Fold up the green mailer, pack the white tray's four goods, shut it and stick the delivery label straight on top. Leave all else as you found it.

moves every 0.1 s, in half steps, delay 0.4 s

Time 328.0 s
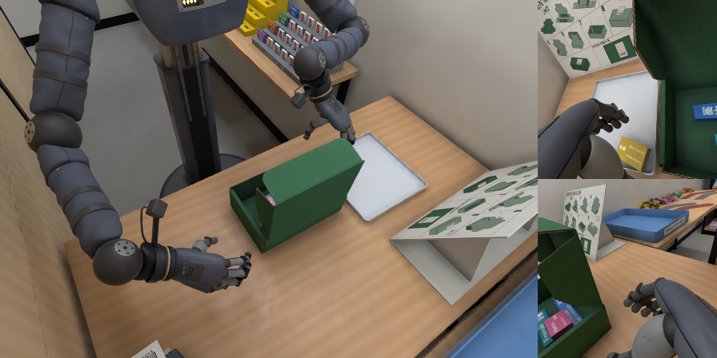C553 R487657321534569564588500453064t515507624i521587626m504586625r487587621l472589609e400619361 L546657399488599503406488533085t515504624i521403625m504403625r488402622l472402606e565621476

L517520517500466500500e495506504
L515524518500466500500e511490500
L514526521500464500500e523478498
L511528524500464500500e522476496
L508526523500468500500e515482499
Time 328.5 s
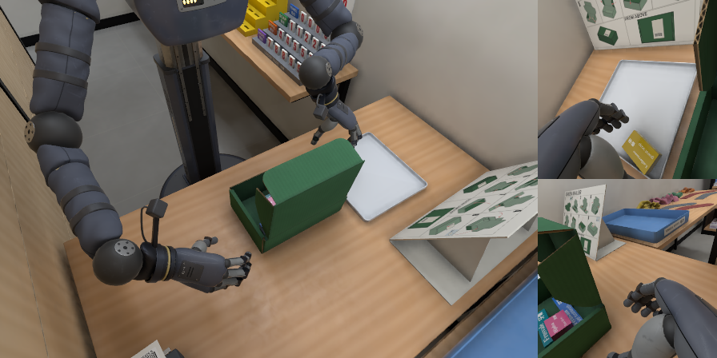C553 R487657321534569564588500453064t515507624i521587626m504586625r487587621l472589609e400619361 L551660402487599500401487503085t515504624i521403625m504403625r488402622l472402606e562624476

L503516514500480500500e506492500
hold
L501500502
hold
L500506500
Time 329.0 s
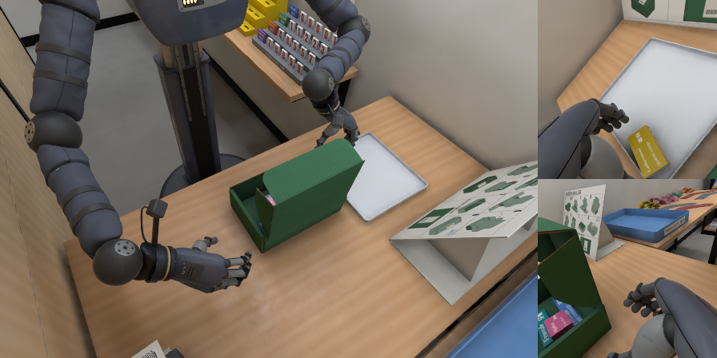C553 R487657321534569564588500453064t515507624i521587626m504586625r487587621l472589609e400619361 L554667408488599496405488472085t515504624i521403625m504403625r488402622l472402606e566620476

L501532496500502500500
L501556496
L501552496500502500500
L499534498
L500516500
hold
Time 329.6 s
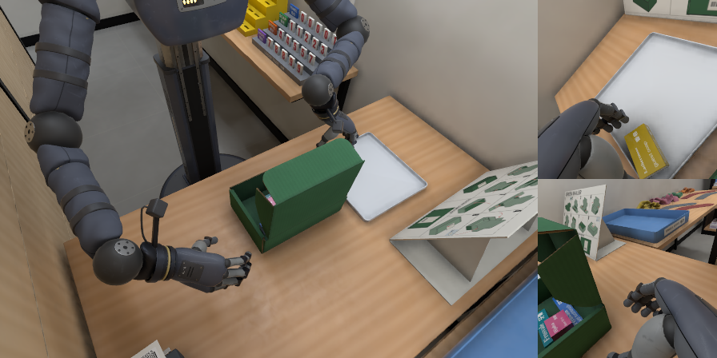C553 R487657321534569564588500453064t515507624i521587626m504586625r487587621l472589609e400619361 L554674407488599496405488472085t515504624i521403625m504403625r488402622l472402606e565621477

hold
Lt500496500i500504500m500505500r500503500l500501501
Lt500495500i500505500r500504500
Li500505500m500505500r500504500l500503501
Lt500496500i500505500m500505500r500504500l500505502
Lt500496500i500505500m500505500r500504500l500506502
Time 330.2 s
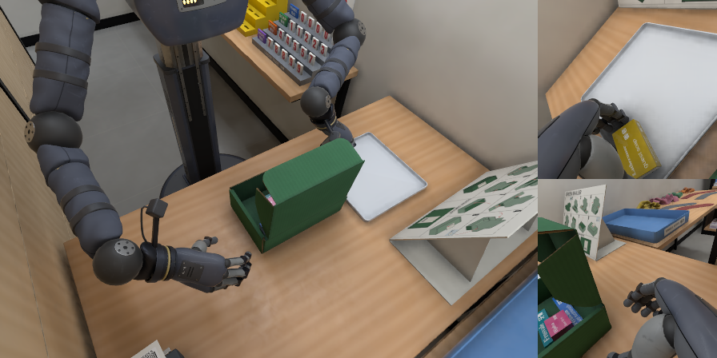C553 R487657321534569564588500453064t515507624i521587626m504586625r487587621l472589609e400619361 L554679407488599496405488472085t515503624i521403625m504403625r488403622l472402606e564623477

Lt500496500i500505500m500505500r499504500l499506501
Lt500496500i500505500m500505500r499504500l499503500
Lt500499500i500501500m501500500r500506500l499501499
Lt500494500i500502500m500501500r500507500l499499498
Lt500489500i500504500
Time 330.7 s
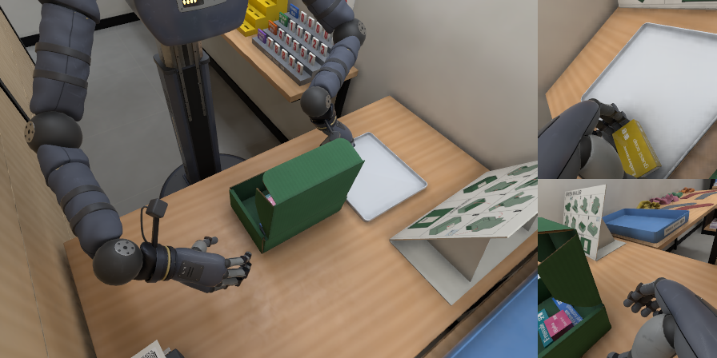C553 R487657321534569564588500453064t515507624i521587626m504586625r487587621l472589609e400619361 L554679407488599496405488472070t515497624i521411625m504412625r488409622l473411609e564623477

Lt500487500i500506500m500503500
Lt500489500
Lt501488500i500508500m500505500r500502500l500501500
hold
hold
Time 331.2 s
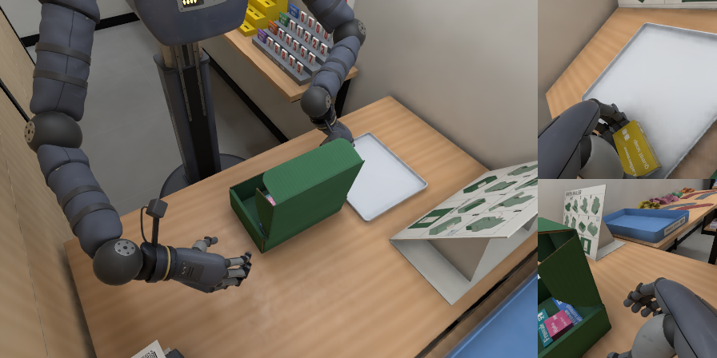C553 R487657321534569564588500453064t515507624i521587626m504586625r487587621l472589609e400619361 L554679407488599496405488472067t515495624i521413625m504413625r487418622l473417609e564623477

L498472501
L498446501500502500500e515482495
L499442496500514500500
L495450491500528500500
L491456486502536499500
L488460479500536500500
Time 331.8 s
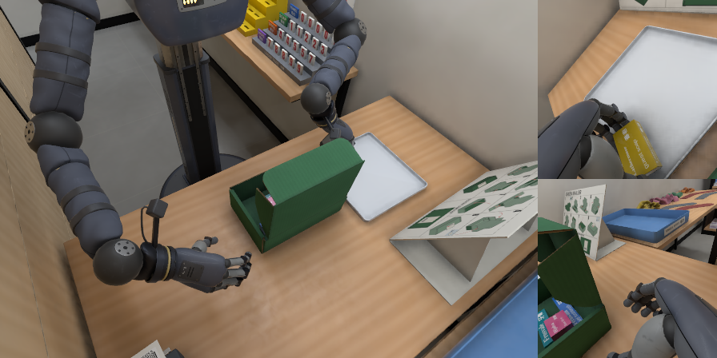C553 R487657321534569564588500453064t515507624i521587626m504586625r487587621l472589609e400619361 L554673407488599496405488473066t515495624i521413625m504413626r487420622l473417609e566621476

L484464474500536500500
L480470475500536500500
L478476480500536500500
L479482482500536500500e513482493
L476486487500536500500e513482495
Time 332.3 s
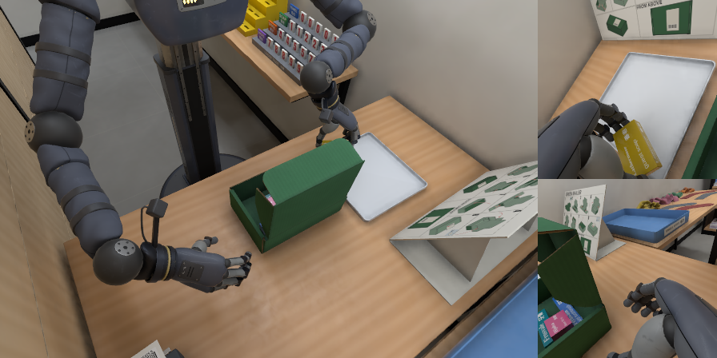C553 R488657321534569564588500453064t515507624i521587626m504586625r487587621l472589609e400619361 L551661403488599500401488504066t515495624i521413625m504413626r487420622l473417609e570615474

L474488492500536500500
L468490493500536500500
L464492488498536501500
L457496479498536501500
L448500468500536500500
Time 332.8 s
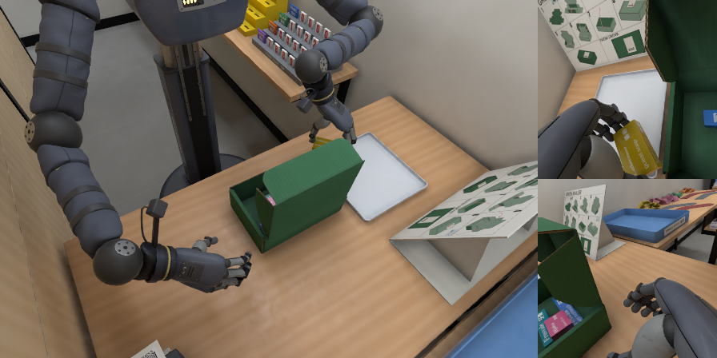C553 R488658321534569564588500453064t515507624i521587626m504586625r487587621l472589609e400619361 L545656398489599505408488537066t515495624i521413625m504413626r487420622l473417609e573611472

L434504453500534500500
L425508440500534500500e471510432
L438512433497532497500e473504435
L460514429489528493500e478500451
L490520429487524492500
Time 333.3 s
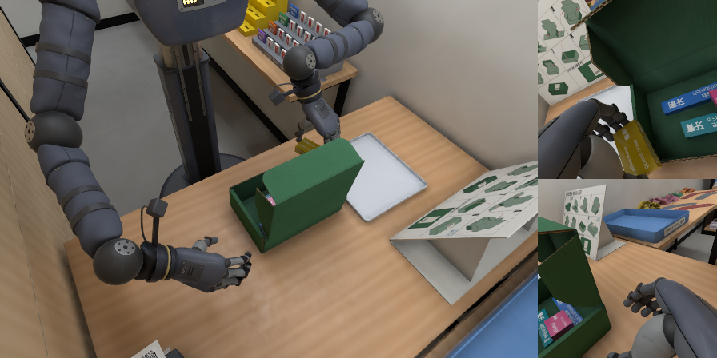C553 R488657321534569564588500453064t515507624i521587626m504586625r487587621l472589609e400619361 L534656393491599507424488564066t515495624i521413625m504413626r487420622l473417609e572611469

L515530435486520490500
L519552457
L512566481496502499500
L505554496
L503532501
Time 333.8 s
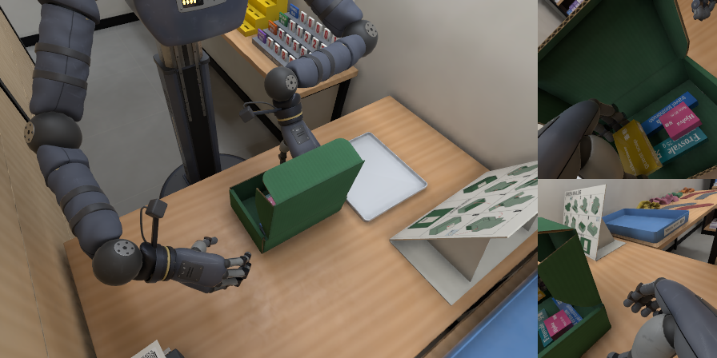C553 R487657321534569564588500453064t515507624i521587626m504586625r487587621l472589609e400619361 L524661372499600501445498584066t515495624i521413625m504413626r487420622l473417609e565613453

L501514502
hold
hold
Lt500494500i500504500m500502499
Lt500501500i500501500m500501500
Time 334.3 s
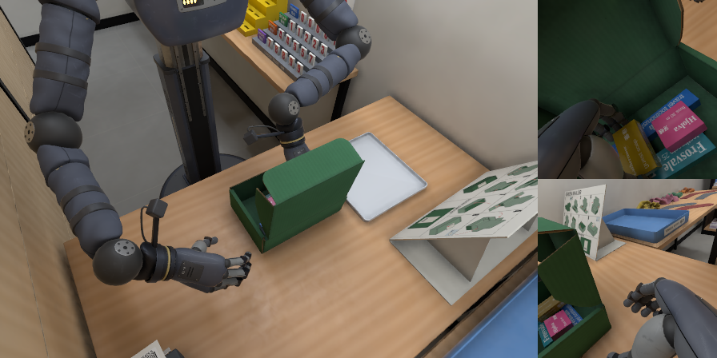C553 R487657321534569564588500453064t515507624i521587626m504586625r487587621l472589609e400619361 L525673369500600500446500584066t515494624i521413625m504413626r487420622l473417609e562617454

Lt500502500i500498500m500498500r500498500l500498500
L500502500499500498500t500503500i500497500m500497500r500497500l500497500
Lt500503500i500496500m500496500r500495500l500496500
Lt500503500i500496500m500496500r500494500l500495500
Lr500490500l501495499
Ll501497499
L500488500l500496499
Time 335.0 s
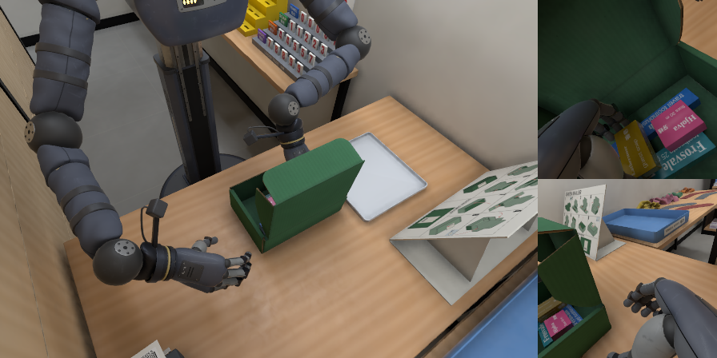C553 R488657321534569564588500453064t515507624i521587626m504586625r487587621l472589609e400619361 L525673369500600500446500584071t515497624i521411625m504411625r487417622l473414609e562617454

L500466500t500499500e511482494
L499446503
L493434511
L483428523497500499500t500497500i500502500m500501500r500502500l499500500
L468424535494500496500t500492501i500504501m500502500e509486495
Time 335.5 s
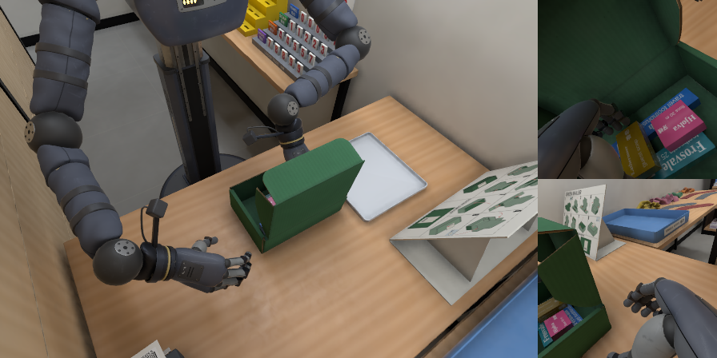C553 R487657321534569564588500453064t515507624i521587626m504586625r487587621l472589609e400619361 L525671369500600499446501584077t515500624i521408625m504408625r487407622l474409609e563615454

L460420536491500493500t500497500i500501500m500501500e503486486
L460414529488500491500t500501500m500501500e498486477
L466410517487500492500t500511500i500491500m500493500r500492500l500493497e495482468
L475408502487500492500i500492500e492476460
R509504507503502497500t500491500i500508500m500509500r500509500l500507498 L483406489488500491500l499493497e489470453
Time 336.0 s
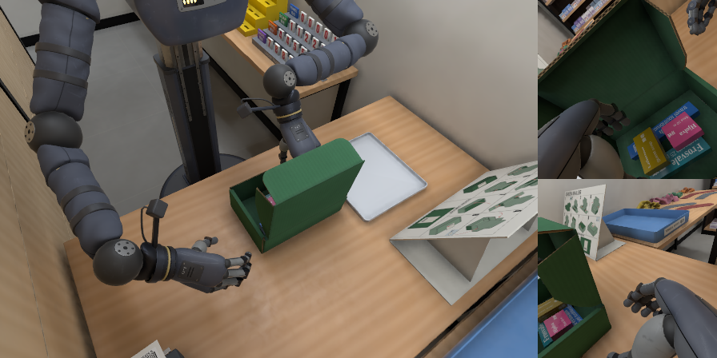C553 R488658321534569564588500453064t515507624i521587626m504586625r487587621l472589609e400619361 L520652375503600496446505584070t515494625i521410626m504409625r487408622l473409609e565611452

R525512521509506495500t500485500i500513500m500516500r500516500l500512495 L487406481491500493500e488464449
R537516531514510491500t500486500l500511495 L489414476491500493500t500503500i500497500m500497500r500497500l499495498e489462451
R541512532516510490500 L491428469489500493500m500497500
R542510534514510493500i500503500 L503450450492500494500
R544504533511508494500 L519476429
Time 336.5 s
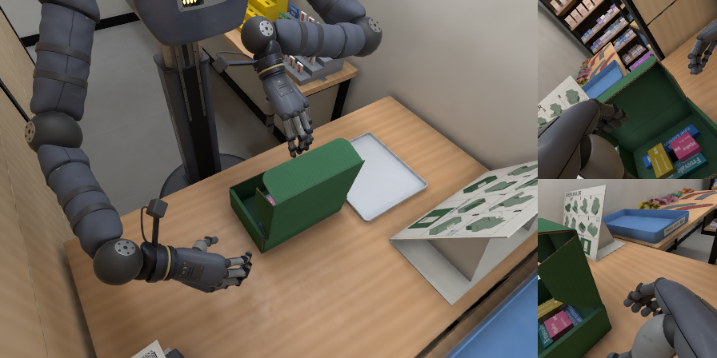C553 R488658321535568564588500453069t515505625i521589626m504588626r487589621l472591609e400619362 L514629376510598484447518583087t515505625i521402626m504402625r487401622l473404607e564606444

R543504531507504495500 L532494418503500501500
R546500528 L536498417503500503500e497480486
R536500523 L530514430506500504500e496486489
R517500511 L519544453512502509500
L509572471514502510500
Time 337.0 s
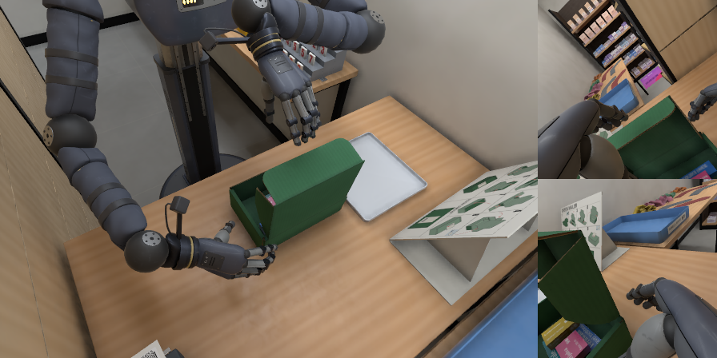C553 R501660331545556569584500445095t515492624i522602625m504602625r487603621l472602604e405627368 L515612362515596478448526581093t515508624i521399626m504399625r487398622l472400604e561597433

L505590483512500510500
R500498500 L504574492509500507500
L502536499
hold
hold
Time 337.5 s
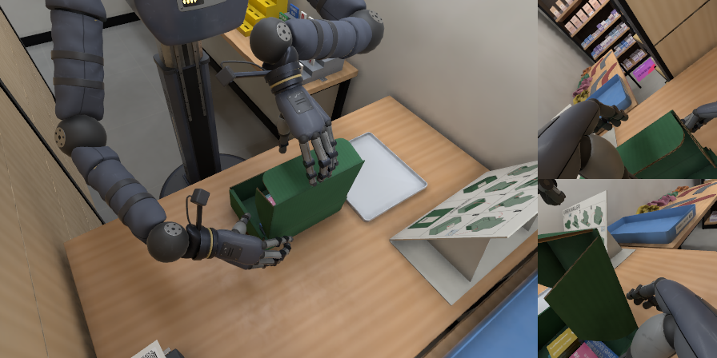C553 R507661335546556569583500445095t515492624i522602626m504602625r487603621l472602604e407627368 L520623348508599488447514584093t515508624i521399626m504399625r487398622l472399604e558600432

hold
hold
hold
R498500501
hold
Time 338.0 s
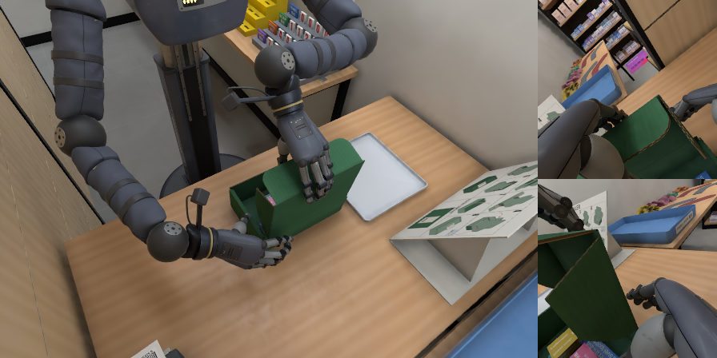C553 R507660335546556569583500445095t515492624i522602626m504602625r487603621l472602604e407627368 L520631347506599491447511584093t515508624i521399626m504399625r487398622l472399604e557602433

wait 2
R504510501
R508518504 L499500503
R506520504 L488500519503500501500e503498501
R501518504 L476500539505500502500e504502505
L472500546e503508508
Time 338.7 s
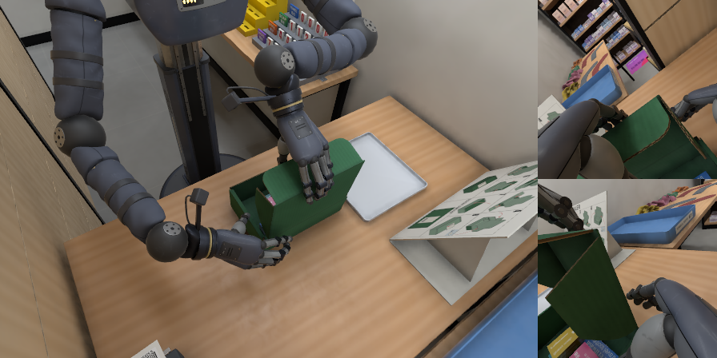C553 R507660335546556569583500445095t515492624i522602626m504602625r487603621l472602604e407627368 L520631347506599491447511584093t515508624i521399626m504399625r487398622l472399604e557602433

L470502547503500503500t500496500i500499500m500504500r500503500l500502501e501512508
Rt496501500 L469504545505500502500t500495500m500505500r500504500l500503501
R501504502t495501500 L471506544505500502500t500498500i500501500m500499500r500505500l500503502
L471512544t500498501i500503501m500499500
Rt494501500 L471518544t500495502i500504501m500501500
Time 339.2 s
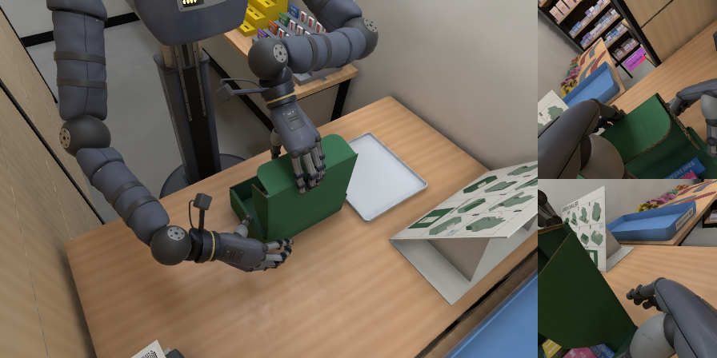C553 R507664335546556569583500445096t518491624i522602626m504602625r487603621l472602604e409628369 L516631354505600493447509584094t515508624i521398625m504399625r487398622l472399604e558602434

Rt495502500 L474522539t500491502i500504501m500503500
Rt495502500 L479526531i500504501
Rt497502500 L483528525500500500500t500495500i500504501
Rt499502500 L488528519t500500499i500502500l500501500e499512509
Rt502500501 L491530516499500498500t500503499e499510509
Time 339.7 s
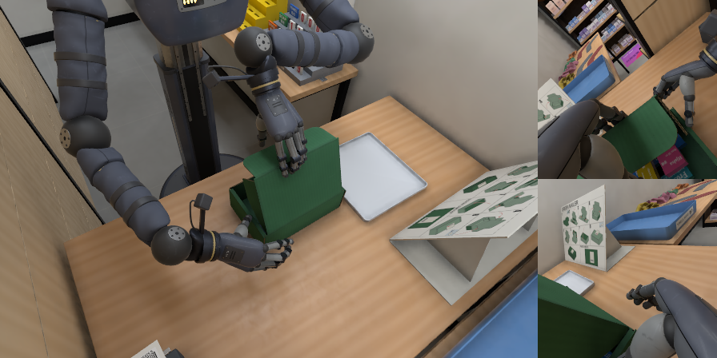C553 R508664335546556569583500445096t517490624i522602626m504602625r487603621l472602604e409628369 L508633367503600495447506584087t516502626i521400626m504400625r487403622l472403606e557607436

Rt503499501 L493530511t499502499i500502500m500501500l500501501e500510511
R500500500t504499501 L496520506500500500500i500503500m500502500l500501501
Lt500499500l500502501
Rt503501500 Lt500499500i500503500m500503500l500502501
Lt500498500i500503500l500502501
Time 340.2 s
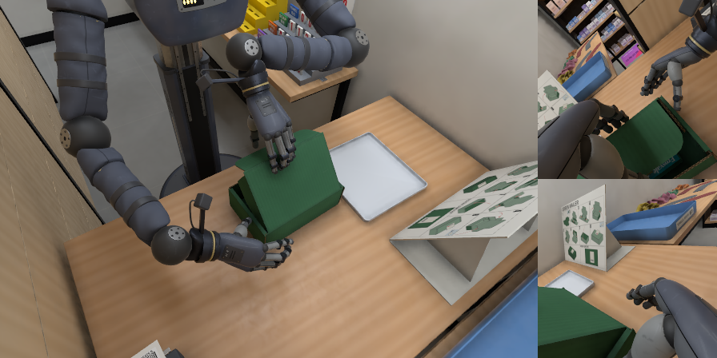C553 R508665335546556569583500445095t512492624i522602626m504602625r487603621l472602604e409628369 L504640373504600494446507584078t516496626i521402626m504402625r487404622l472404606e556611439

hold
Li500503500m500502500
Lt500499499m500503500l500501500
R501498502 Lt500498499i500503500
Li500504500m500503500l500502501
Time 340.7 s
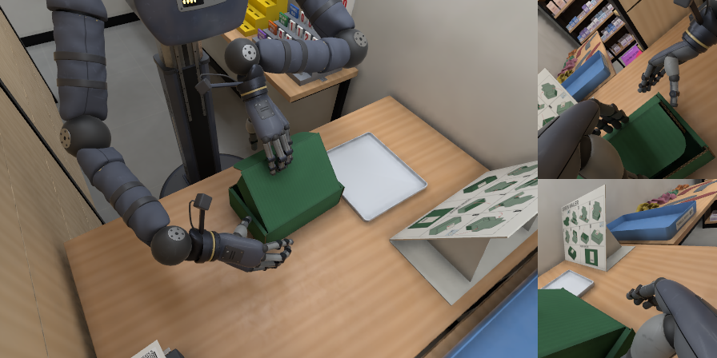C553 R507665335546556569583500445096t515491624i522602626m504602625r487603621l472602604e409628369 L504643374504600494446508584076t515495626i521404626m504405625r487404622l472406608e556612440

Rt500501500 Lt500496500i500505500m500504500l500503501
Rt500502500 Lt500505500m501502500r500505500l500499500
Rt500503500 Lm501502500
Rt500504501 Lt500502499i501502500r500500499l500499500
L499506503497496499500t500497500m500501500r500506500l500505501
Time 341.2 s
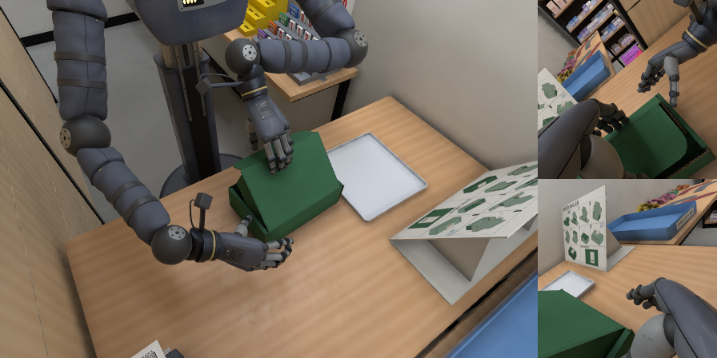C553 R508665336546556569583500445095t516491624i522602626m504602625r487603621l472602604e409628369 L504643374504600494446507584070t515492625i521407625m504408625r487404622l472408608e556612440

L498514507492492496500t500492500i500504500m500502500r500507500
R500500500t499502500 L500520506491490493500
L503522501491490493500t500494500i500505501m500503500r500504500l500502500
L506524494491494493500t500503500m500503501r500499500l500499500
L514526485491498493500t500505500i500503500m500503500l501500500
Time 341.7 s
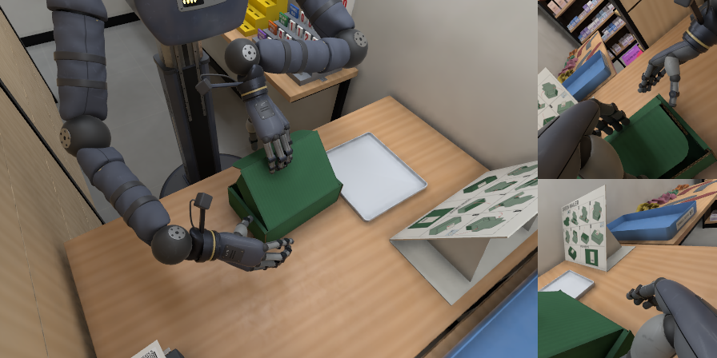C553 R508665336546556569583500445093t516494624i522602626m504602625r487603621l472602604e409628369 L504643374505600493445508583070t515494624i521409625m504409625r487408622l473410609e556612440

L517526477495500498500
L517524477503500503500t500502500l500499500
L510526488l499498500
L501530502497500499500t500501500i500499500m500498500r500498500l499498500
L494530508498500501500i500498500m500497501l500499500e498510507
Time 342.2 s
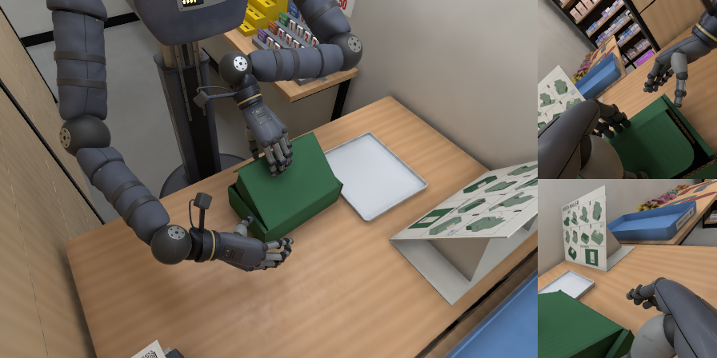C553 R507665336546556569583500445092t515495624i522602626m504602625r487603621l472602604e409628369 L505649372512598484441520578064t515492625i521413626m504413625r487413622l473412609e554615441

L493528511506500504500t500501500i500501500m500499501r500501500e499506504
L492522513505500502500t500495500i500504500m500503500r500507500l500506500
L488516519497500499500t501490500i500505500
L483510523492500494500i500505500
L483510523491500493500t500492500i500506500m500506500r500503500l500502500
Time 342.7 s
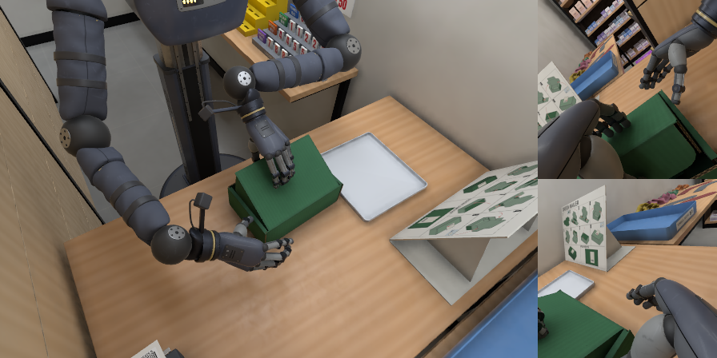C553 R508665336546556569583500445092t515495624i522602626m504602625r487603621l472602604e409628369 L506656371511598485441519578070t515497624i521413625m504411625r487411622l472410609e554617443

L484510521491500493500t500492500i500508500m500507500r500504500l500503500
L487512517492500494500t500491500i500508500m500507500r500504500l500504500
L490514512494500496500t500492499i500508499m500507499r500504500l500505500
Lt500493499i500508499m500507499l500503500
Rt501500500 Lt500493499i500508500m500507500
